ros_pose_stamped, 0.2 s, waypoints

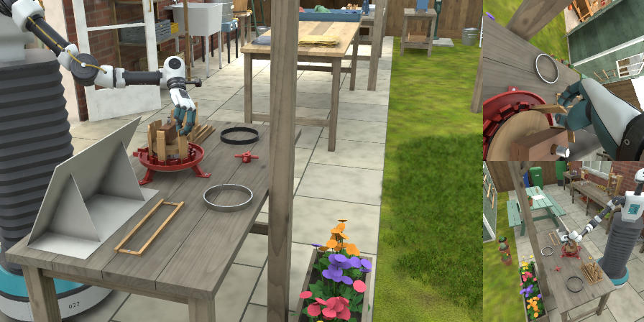R 382 -660 942, -35 -8 -93, 12 -99 4, 20, tips 15 29 124, 24 64 126, 6 64 125, -10 41 62, -22 40 58. Base. Camera -299 -2093 1509, 50 77 -40, 84 -55 -1
pose: {position: {x: 0.3821, y: -0.6604, z: 0.9423}, orientation: {x: 0.982, y: 0.054, z: -0.178, w: 0.029}}
gripper: {position: 0.0199}
thumb: {thumb_x: 0.0150, thumb_y: 0.0293, thumb_z: 0.1242}
index: {index_x: 0.0236, index_y: 0.0643, index_z: 0.1259}
middle: {middle_x: 0.0064, middle_y: 0.0641, middle_z: 0.1253}
ring: {ring_x: -0.0097, ring_y: 0.0409, ring_z: 0.0619}
little: {little_x: -0.0218, little_y: 0.0395, little_z: 0.0579}
base: {forward: 0.0000, left: 0.0000, turn_left: 0.000}

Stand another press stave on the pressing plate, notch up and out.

pose: {position: {x: 0.3821, y: -0.6612, z: 0.9482}, orientation: {x: 0.982, y: 0.055, z: -0.177, w: 0.030}}
gripper: {position: 0.0198}
thumb: {thumb_x: 0.0150, thumb_y: 0.0292, thumb_z: 0.1244}
index: {index_x: 0.0240, index_y: 0.0648, index_z: 0.1254}
middle: {middle_x: 0.0065, middle_y: 0.0645, middle_z: 0.1250}
ring: {ring_x: -0.0097, ring_y: 0.0409, ring_z: 0.0639}
little: {little_x: -0.0216, little_y: 0.0397, little_z: 0.0585}
